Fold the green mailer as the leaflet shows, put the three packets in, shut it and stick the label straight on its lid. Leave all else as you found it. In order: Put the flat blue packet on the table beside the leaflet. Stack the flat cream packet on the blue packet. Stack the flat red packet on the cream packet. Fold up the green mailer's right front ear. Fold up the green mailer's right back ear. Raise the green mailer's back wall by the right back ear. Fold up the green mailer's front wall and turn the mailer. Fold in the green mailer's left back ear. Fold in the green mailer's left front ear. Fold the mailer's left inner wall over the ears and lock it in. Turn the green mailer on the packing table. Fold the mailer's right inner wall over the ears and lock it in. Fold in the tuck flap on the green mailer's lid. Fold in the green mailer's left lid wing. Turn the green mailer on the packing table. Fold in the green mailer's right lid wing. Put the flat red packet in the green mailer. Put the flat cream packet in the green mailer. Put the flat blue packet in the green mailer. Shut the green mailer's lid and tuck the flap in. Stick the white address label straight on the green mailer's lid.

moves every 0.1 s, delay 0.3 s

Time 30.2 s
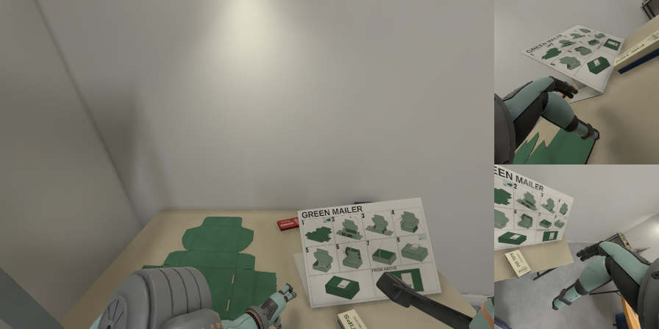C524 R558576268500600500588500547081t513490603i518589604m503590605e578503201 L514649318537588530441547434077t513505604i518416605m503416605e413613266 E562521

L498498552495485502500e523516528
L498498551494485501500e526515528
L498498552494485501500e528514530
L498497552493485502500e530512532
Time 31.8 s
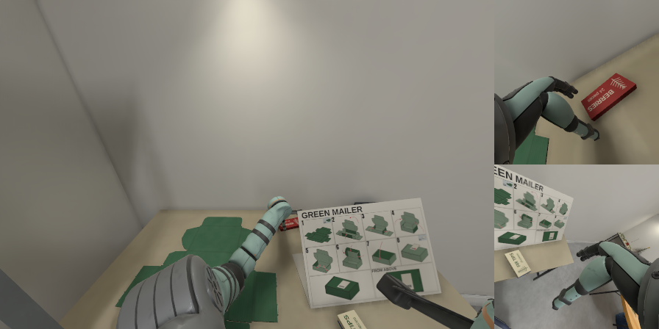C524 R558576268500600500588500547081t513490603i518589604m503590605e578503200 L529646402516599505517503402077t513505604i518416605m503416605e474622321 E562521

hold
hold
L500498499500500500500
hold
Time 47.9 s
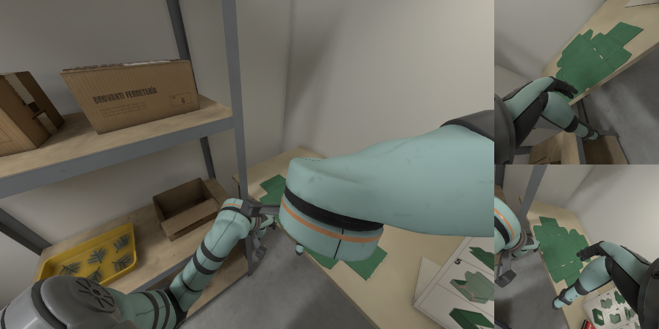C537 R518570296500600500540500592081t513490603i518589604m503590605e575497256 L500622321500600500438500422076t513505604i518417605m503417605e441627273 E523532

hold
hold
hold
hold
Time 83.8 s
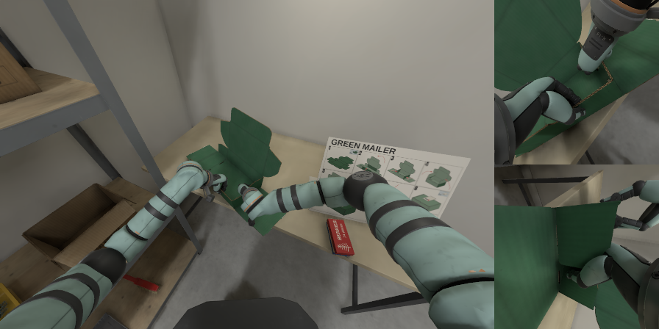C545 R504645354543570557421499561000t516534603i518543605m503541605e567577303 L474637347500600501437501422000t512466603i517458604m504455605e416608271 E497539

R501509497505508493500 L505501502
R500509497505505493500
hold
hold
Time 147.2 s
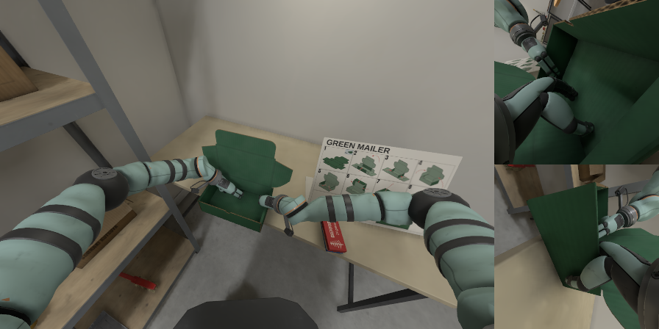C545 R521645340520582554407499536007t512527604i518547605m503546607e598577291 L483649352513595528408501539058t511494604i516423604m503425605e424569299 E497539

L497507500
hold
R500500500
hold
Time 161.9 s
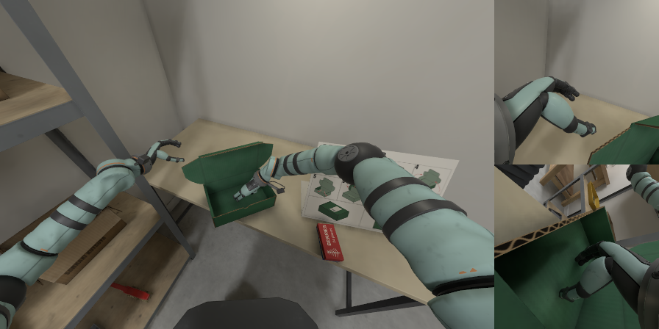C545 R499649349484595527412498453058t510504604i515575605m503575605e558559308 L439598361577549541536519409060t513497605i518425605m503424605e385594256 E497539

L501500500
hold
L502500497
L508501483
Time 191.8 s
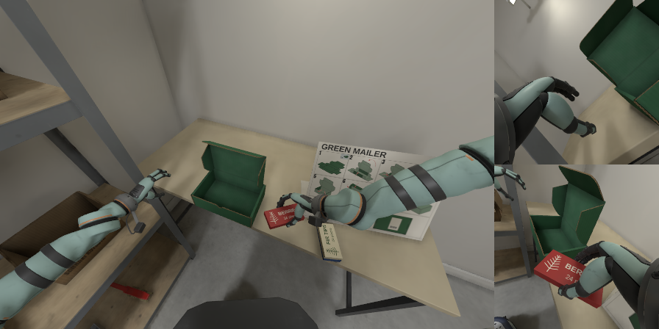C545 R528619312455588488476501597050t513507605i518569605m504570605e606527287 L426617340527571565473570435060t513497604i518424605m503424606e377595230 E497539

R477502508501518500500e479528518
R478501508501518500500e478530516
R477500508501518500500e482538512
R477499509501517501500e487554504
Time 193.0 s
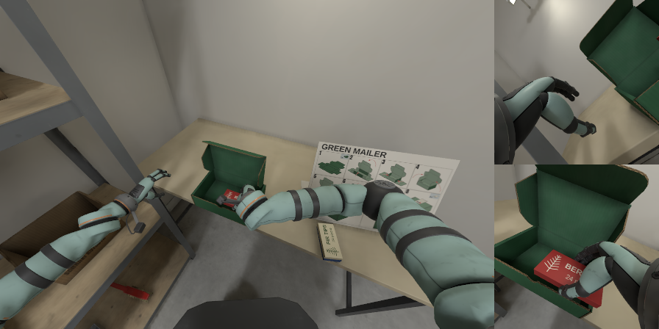C545 R491623328457589517539501592050t513507605i518569605m504570605e577580299 L426617340527571565473570435060t513497604i518424605m503424606e377595230 E497539

R501534527e492505499
R502538515e493509496
R502533506501500500500e494510494
R501526501e494508495
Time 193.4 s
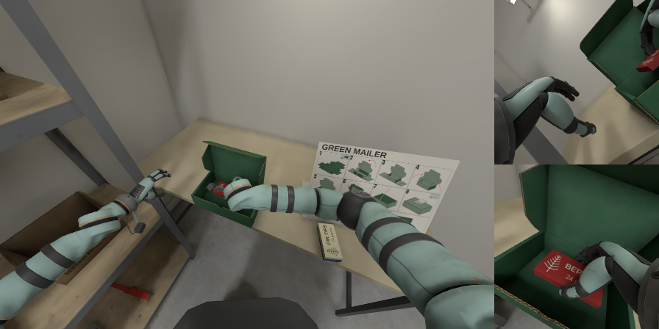C545 R483631343457589518539501592050t513507605i518569605m504570605e566588297 L426617340527571565473570435060t513497604i518424605m503424606e377595230 E497539

R502519500
R502510500
R501503499
R501500499
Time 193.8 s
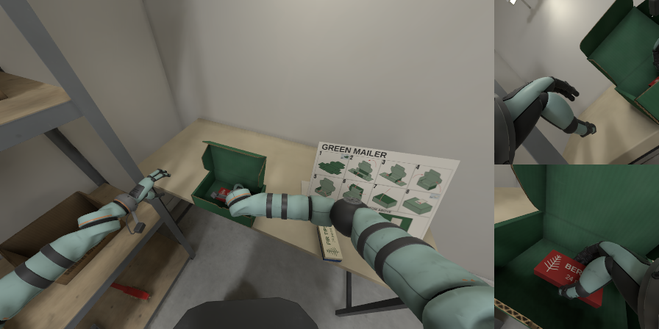C545 R484646346457589518539500592050t513507605i518569605m504570605e563592295 L426617339527571565473570435060t513497604i518424605m503424606e377595230 E497539

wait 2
Rt500506500i500496500m500498500
Rt500501500i500499500m500499500
Rt500499500i500501500m500501500
Rt500499500i500502500m500502500
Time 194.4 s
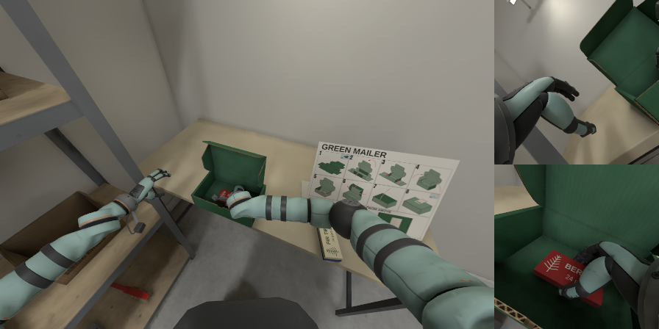C545 R484648346457588518539500592050t513507605i518569605m504570605e563593294 L426617340527571565473571435060t513497604i518424605m503424606e377595230 E497539

Rt500499500i500503500m500503500
Rt500498500i500503500m500504500
Rt500492500i500509500m500511500
Rt500489500i500511500m499517500
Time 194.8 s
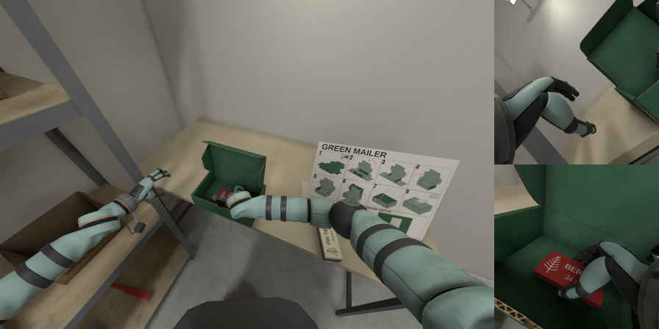C545 R484648346457588518539500592053t513505605i518570605m504570605e563593294 L426617340527571565473571435060t513497604i518424605m503424606e377595230 E497539

Rt500492500m499517500
Rt500497500m498514500
hold
hold
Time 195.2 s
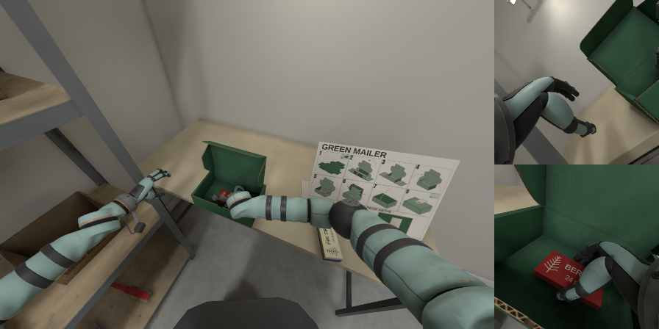C545 R484648346457588518539500592068t513498605i518579605m504578605e563593294 L426617340527571565473571435060t513497604i518424605m503424606e377595230 E497539

Rm499501500
Rm499499500
R501489499m499498500
R501468499m499497500
R500454495m500495500e508484509
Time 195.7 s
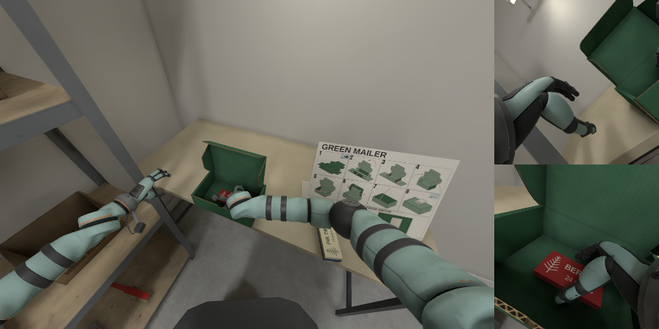C545 R484648346457589518539500592079t513495605i518583605m503590605e563593294 L426617340527571565473571435060t513497604i518424605m503424606e377595230 E497539

R500452486m501495500e507485508
R502459475e508493503
R507470464e511508494
R517481460e516527480
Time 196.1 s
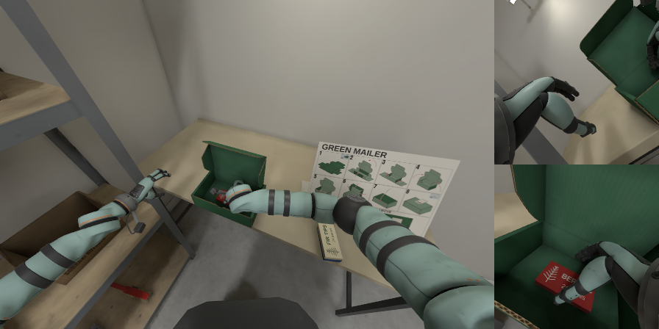C545 R484636345457588518539500592078t513495605i518583605m503587605e565589296 L426617339527571565473570435060t513497604i518424605m503424606e377595230 E497539

R532491467e527531472
R542497474500500500500
R545499477500499500500
R543500479500495499500
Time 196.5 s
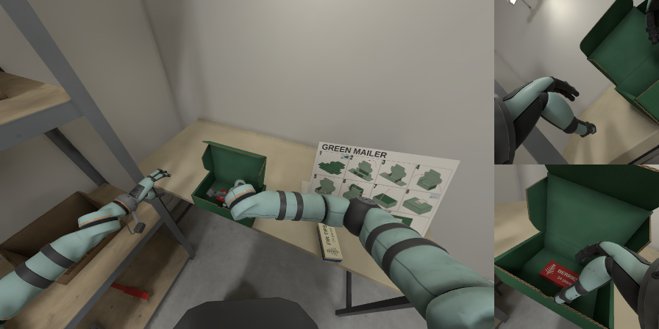C545 R487623331457588518539500592076t513495605i518583605m504584605e571593293 L426617339528571565473571435060t513497604i518424605m503424606e377595230 E497539

R536500483501488498500e548482488
R531499487501484498500e548472490
R531498489501482498500e546468487
R531497493501482498500e543464484
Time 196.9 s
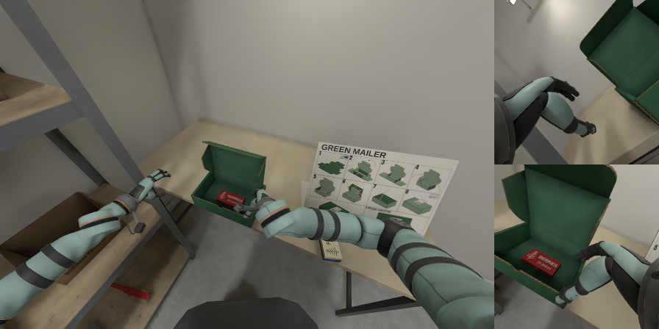C545 R505622321456588517536499593076t513495605i518583605m504584605e589597283 L426618340527571565473571435060t513497604i518424605m503424606e377595230 E497539

R531495500500482497500
R529492508501482497500
R525490515501482498500
R522489520501482498500
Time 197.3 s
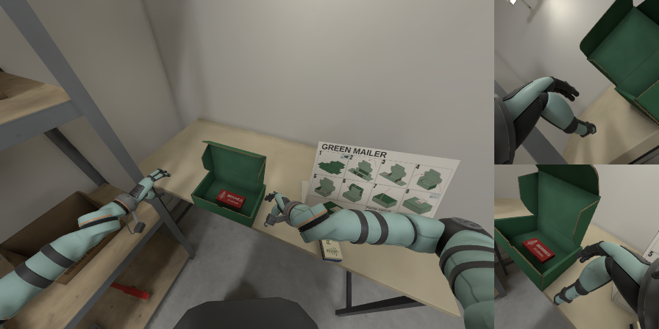C545 R519622317456590508510497599076t513495605i518583605m504584605e610583277 L426617340528571565473571435060t513497604i518424605m503424606e377595230 E497539

R519489523501482498500
R517489524501482498500
R518488523501482498500
R521489519501482498500
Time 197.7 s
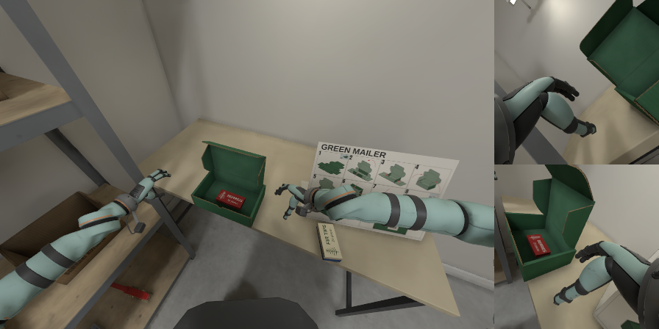C545 R530619323460591497482495598076t513495605i518583605m504584605e620566273 L426617340527571565473571435060t513497604i518424605m503424606e377595230 E497539

R525491513502482498500
R526494502502482498500
R524499489501482498500
R522502480501482498500
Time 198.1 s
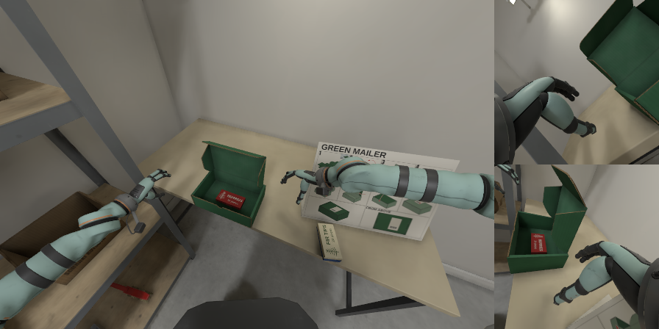C545 R539614332464593487456495590076t513495605i518583605m504584605e621552274 L426617340527571565473570435060t513497604i518424605m503424606e377595230 E497539

R520504476501482498500
R518505475501482498500
R518505475501482498500
R518505475501481498500
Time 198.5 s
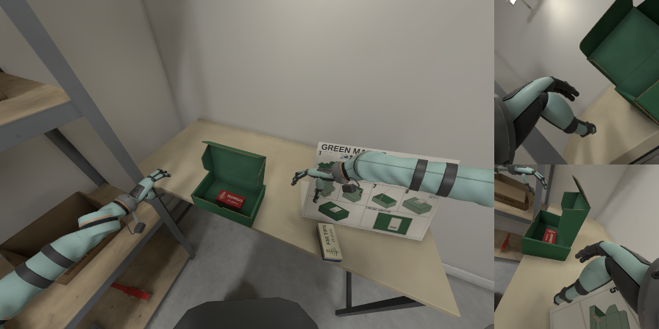C545 R550614329472594481433495574076t513495605i518583605m504584605e624550269 L426617340527571565473570435060t513497604i518424605m503424606e377595230 E497539

R518506475501481498500
R517506474501482498500
R518505474501482497500
R517506475501482497500
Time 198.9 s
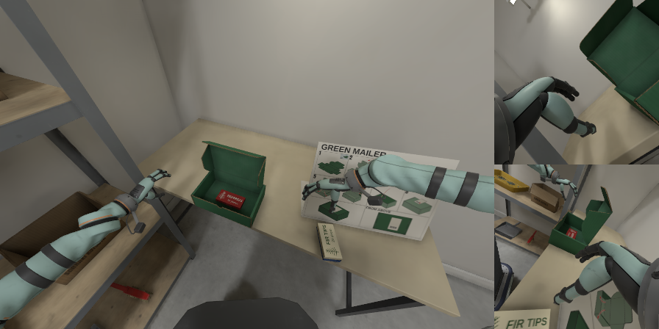C545 R559617319480595476415496553076t513495605i518583605m504584605e627551263 L426617340527571565473570435060t513497604i518424605m503424606e377595230 E497539

R516510477501482498500
R513519482501484498500
R508531489500490498500
R503531494500495499500
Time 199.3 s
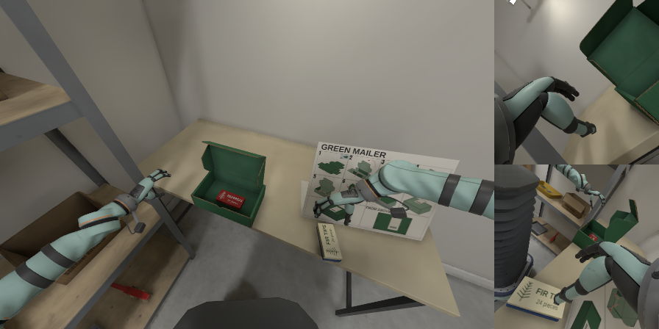C545 R567620308491596475404498528076t513495605i518583605m504584605e629550258 L426617340527571565473570435060t513497604i518424605m503424606e377595230 E497539

R501516497
R500503499
hold
hold
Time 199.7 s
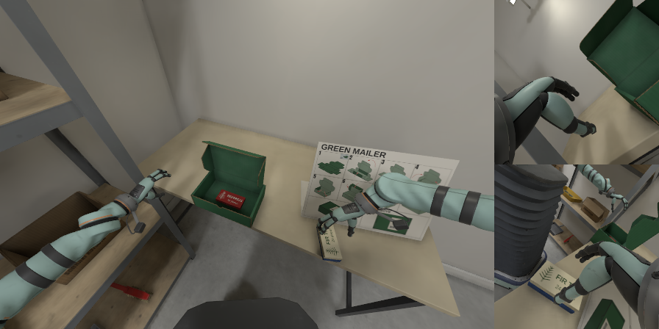C545 R571632302497597474401499511076t513495605i518583605m504584605e629556259 L426617340527571565473570435060t513497604i518424605m503424606e377595230 E497539

hold
R500510499t500502500i500497500m500497500e498505504
R500523499500499500500i500498500m500498500e496513507
R500527499t500506501i499495501m500497501
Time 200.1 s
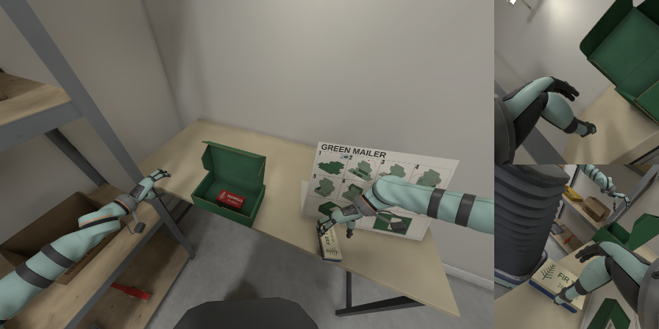C545 R571633302497597474401500511076t513495605i518583605m504584605e629556259 L426617340527571565473570435060t513497604i518424605m503424606e377595230 E497539

R500524499t500503499i500496500m500495500
R500514499t500503499i500495500m500495500
Rt500502500m500495500
Rt500504500i500496500m500495500
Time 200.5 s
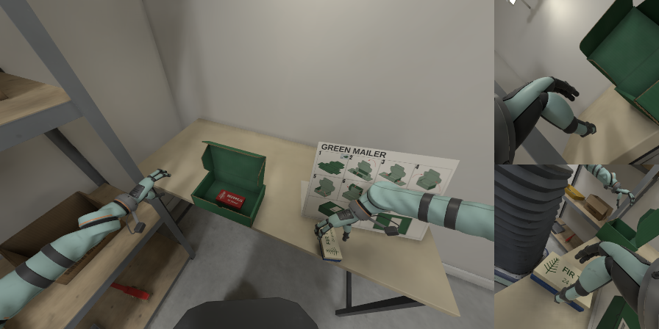C545 R571641302497597474400500510071t513497605i518580605m504582605e627561261 L426617340527571565473570435060t513497604i518424605m503424606e377595230 E497539

Rt500506500i500495500m500495500
Rt500504500m500495500
Rt499504500i500496500m500495500
Rt499504500i500495500m500495500
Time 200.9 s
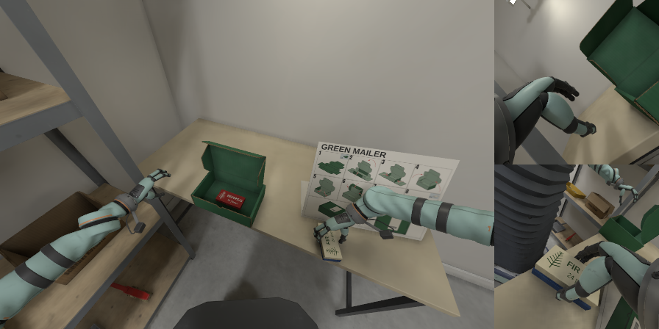C545 R571645302497597474400500510062t513501605i518575605m504576605e627564262 L426617340527571565473570435060t513497604i518424605m503424606e377595230 E497539

Rt500499500m500495500
Rt500501500i500499500m499500500
Rt501507500i500498500m500499500
Rt501513500i500496500
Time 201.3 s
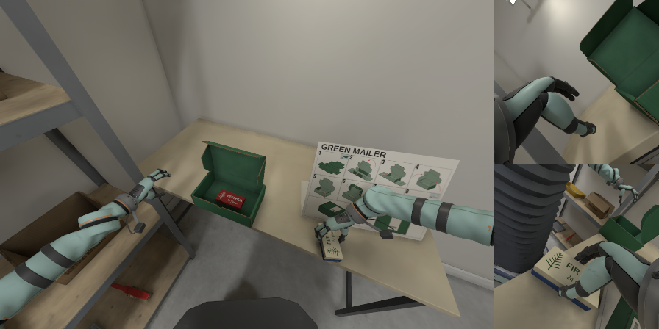C545 R571645302497597474400500510052t513505605i518570605m504570605e627564262 L426617340527571565473570435060t513497604i518424605m503424606e377595230 E497539

Ri500495500m500497500
Rt500512499i500493499m500495499
Ri500492499
R500495499
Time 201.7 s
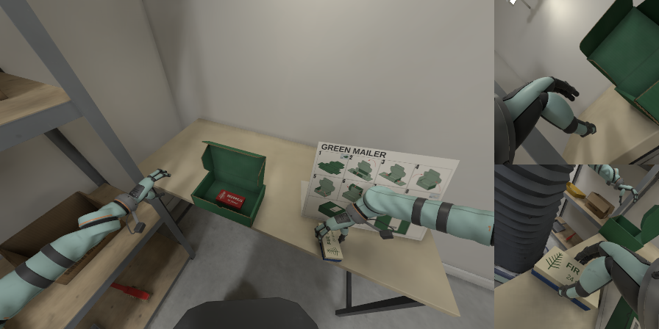C545 R571645302497597474400500510051t513507605i518570606m504570605e627564262 L426617340527571565473570435060t513497604i518424605m503424606e377595230 E497539

R500476499
R500458499500501500500
R498458499500506500500
R495465500500512500500
R490473501500516500500
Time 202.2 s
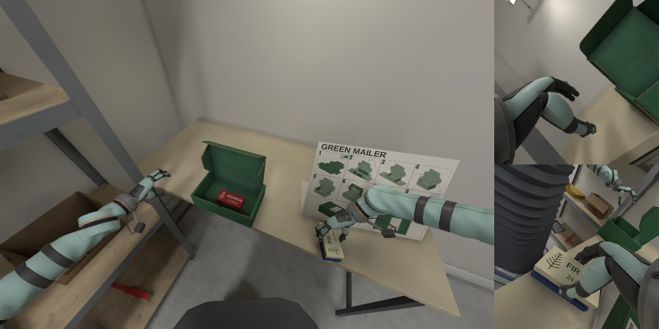C545 R571641302497597475401500510050t513507604i518569605m503570605e627561261 L426617340527571565473570435060t513497604i518424605m503424606e377595230 E497539

R486479502500518500500
R482485503500518501500
R478491504500518501500
R477495505500518500500
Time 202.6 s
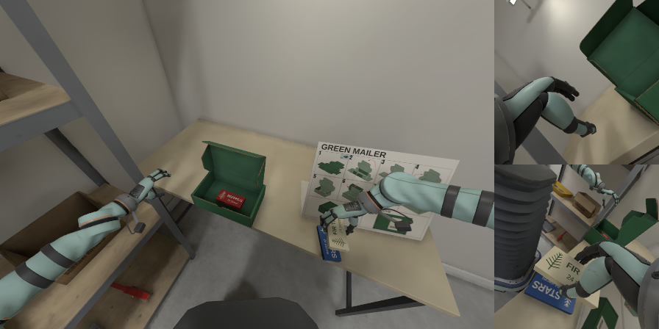C545 R569625303494597476403500526050t513507604i518569605m503570605e630550256 L426617340527571565473571435060t513497604i518424605m503424606e377595230 E497539

R477497504500518500500
R476499504500519500500
R475499503500519500500
R476499503500518500500
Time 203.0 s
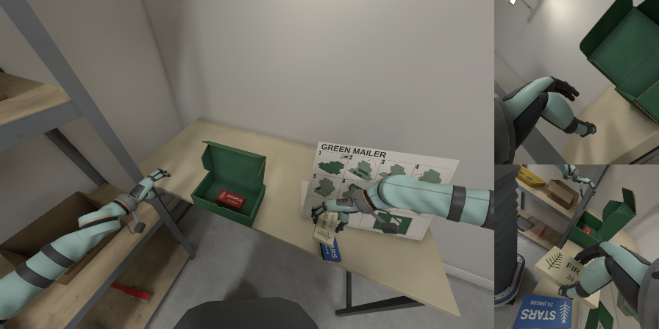C545 R559621305487597478415500552050t513507604i518569605m503570605e630547256 L426617340527571565473570435060t513497604i518424605m503424606e377595230 E497539

R476499504500518500500
R476499505500519501500
R476499505501519501500
R476500504501519500500
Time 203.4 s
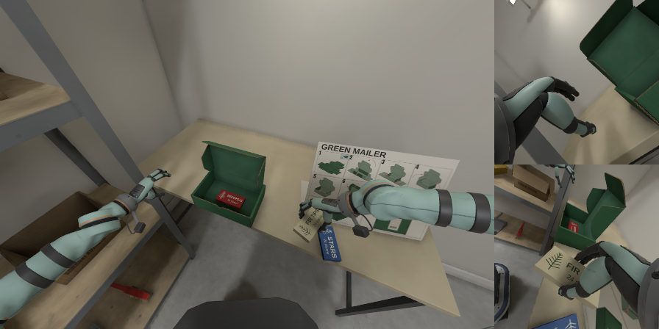C545 R548621307482597482432501574050t513507604i518569605m503570605e628549261 L426617340527571565473570435060t513497604i518424605m503424606e377595230 E497539

R476500504501519500500
R476499505500519500500e482527522
R476499505500519500500
R476499505501518500500
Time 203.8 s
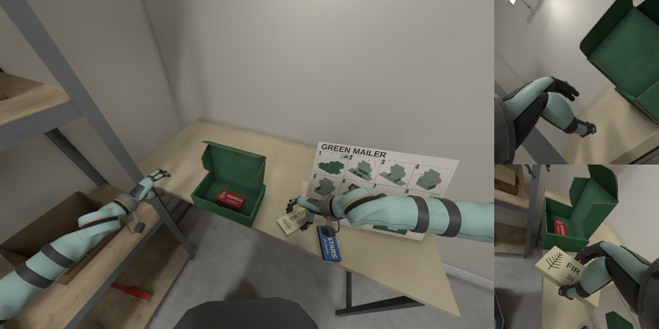C545 R537622310477597488456500590050t513507604i518569605m503570605e625561267 L426617340527571565473570435060t513497604i518424605m503424606e377595230 E497539

R477499506501518500500
R477499506500519500500
R477499507500519500500
R478499508501518500500
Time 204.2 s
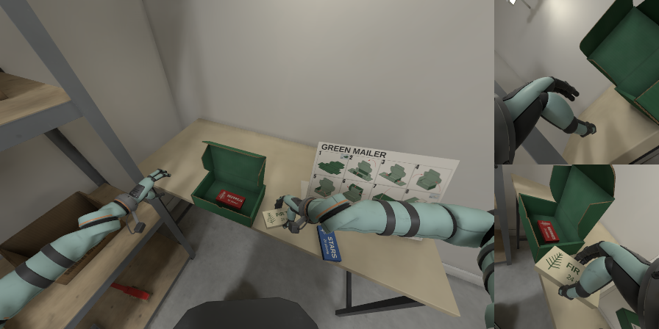C545 R527622313475597495483500599050t513507604i518569605m503570605e615573277 L426617340527571565473570435060t513497604i518424605m503424606e377595230 E497539

R478499508501518500500
R478499508500519500500
R476498510500518500500e458512515
R470498513501513500500e456506515
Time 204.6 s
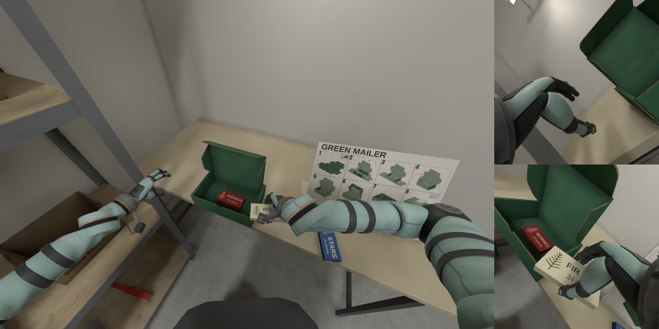C545 R516622316474597503512500599050t513507604i518569605m503570605e599584286 L426617340527571565473570435060t513497604i518424605m503424606e377595230 E497539

R462499517501507500500
R457499520500503500500
R457499522
R466504530
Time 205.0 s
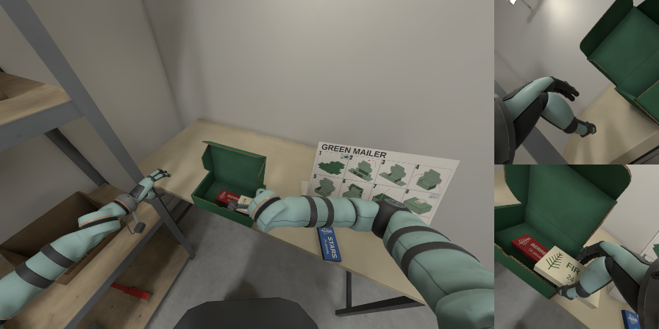C545 R504622322476597509536500593050t513507604i518569605m503570605e580590293 L426617340527571565473570435060t513497604i518424605m503424606e377595230 E497539

R478511537e475488508
R490522537e485492505
R499531531e492500500
R503533519e495506497
